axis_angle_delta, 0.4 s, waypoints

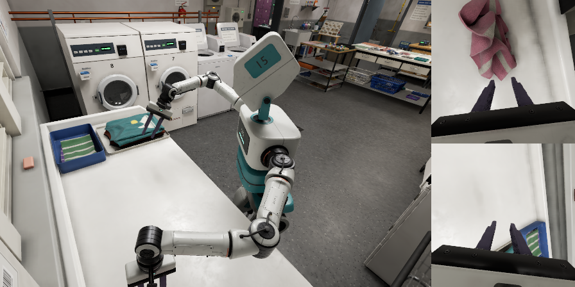R 607 -203 1061, 47 27 -84, 86 6 50, 39. L 520 529 937, 6 5 -100, 95 29 7, 47. Base. Camera 409 855 1731, -13 -81 -57, -99 12 6

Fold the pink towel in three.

left position: 0.0 0.3 -2.2; rotation: -0.12 0.03 0.99 15.7
